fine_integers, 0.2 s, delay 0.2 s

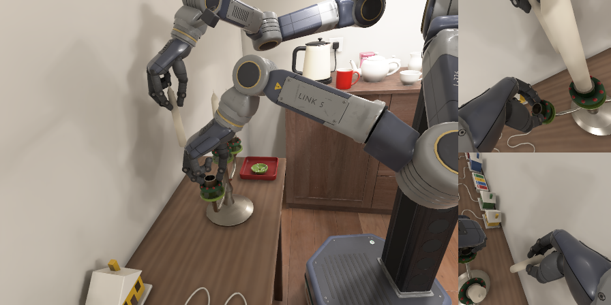R 630 122 1104, 0 0 -100, 89 46 0, 11, tips 15 32 125, 24 58 125, 6 58 126, -10 41 61, -21 40 55. L 551 241 969, 0 0 -100, -100 0 0, 23, tips 14 -28 125, 24 -65 125, 7 -67 126, -10 -40 66, -21 -39 59. Base. Camera 465 731 1288, 7 -88 -48, -99 -2 -11
62999,12222,110379,16239,26857,5,1082,1533,3216,12454,2410,5771,12543,576,5825,12569,-969,4129,6144,-2125,3996,5543,55107,24051,96871,22139,-22212,-8,2311,1447,-2803,12464,2396,-6546,12523,664,-6683,12553,-964,-4005,6612,-2139,-3882,5937,0,0,0

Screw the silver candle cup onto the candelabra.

62996,12214,110383,16241,26855,6,0,1495,3611,12358,2314,5596,12503,569,5566,12470,-977,4144,6134,-2092,3994,5528,55157,24052,96837,19564,-24527,-53,717,1539,-3286,12366,2384,-6466,12436,604,-6370,12526,-965,-4009,6326,-2040,-3885,5649,-9,15,0
